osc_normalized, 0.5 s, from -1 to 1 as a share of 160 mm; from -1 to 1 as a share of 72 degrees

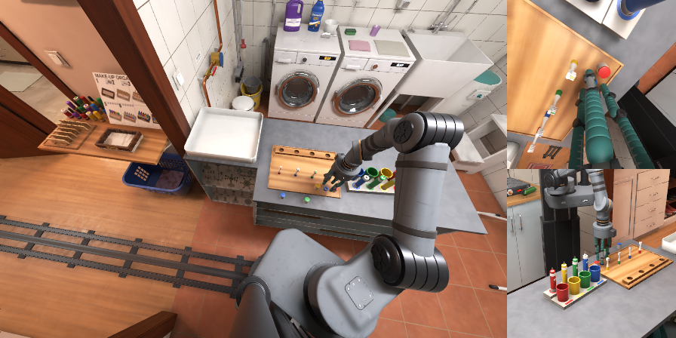R 515 94 48, 0 0 -100, 18 -98 0, 38. Base. Camera -5 207 839, 41 29 -87, 57 -82 0

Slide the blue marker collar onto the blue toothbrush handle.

[0.003, -0.004, -0.157, 0.000, 0.000, 0.000, 0.40, 0.000, 0.000, 0.000]
